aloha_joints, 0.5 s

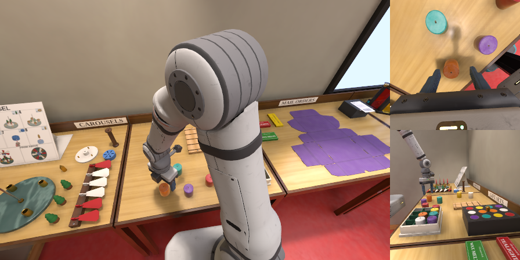R joints -36 17 135 -1 29 81, 351 211 80, 0 -1 -100, -69 -72 1, 64. Torso joints 489. Base. Camera 5 140 705, 71 -10 -69, -14 -99 0
[-0.632, 0.294, 2.351, -0.018, 0.509, 1.407, 0.58, 0.489, 0.000, 0.000, 0.000]

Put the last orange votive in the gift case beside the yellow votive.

[-0.651, 0.307, 2.337, -0.003, 0.506, 1.414, 0.58, 0.489, 0.000, 0.000, -0.001]
